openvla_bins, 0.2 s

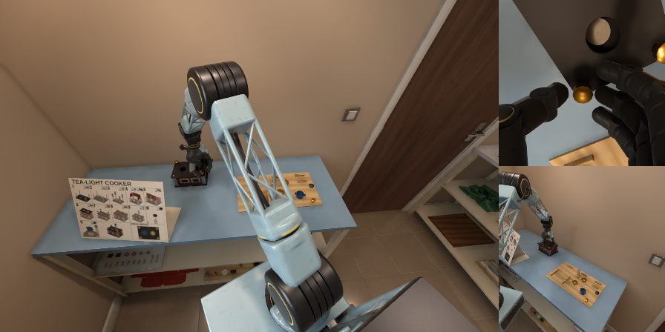R -272 25 1056, 0 71 70, 46 -63 63, 30, tips 0 -28 176, 30 25 178, 0 26 178, -30 25 178. Base. Camera 1757, 0 -71 -70

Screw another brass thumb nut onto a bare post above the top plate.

128 129 129 127 74 74 49 128 128 128 128 128 128 128 128 128 128 128 128 128 128 128
